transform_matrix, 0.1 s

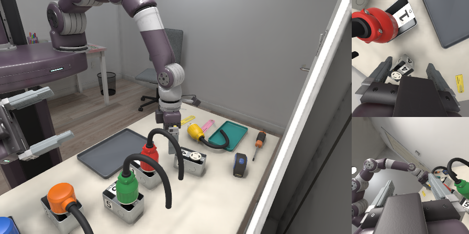R 446 -90 289, 38 89 26, 76 -14 -63, 94. L 537 203 99, 7 -1 -100, -72 69 -5, 94. Camera 850 -260 512, -47 73 -50, 82 57 7
right matrix: 0.526 0.760 0.382 0.446 -0.442 -0.139 0.886 -0.090 0.727 -0.635 0.263 0.289; gripper: 0.094
left matrix: -0.686 -0.724 0.066 0.537 -0.726 0.688 -0.005 0.203 -0.042 -0.052 -0.998 0.099; gripper: 0.094

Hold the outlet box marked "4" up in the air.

right matrix: 0.525 0.760 0.382 0.446 -0.442 -0.140 0.886 -0.090 0.727 -0.634 0.263 0.289
left matrix: -0.830 -0.545 0.120 0.543 -0.546 0.837 0.023 0.211 -0.113 -0.046 -0.993 0.102
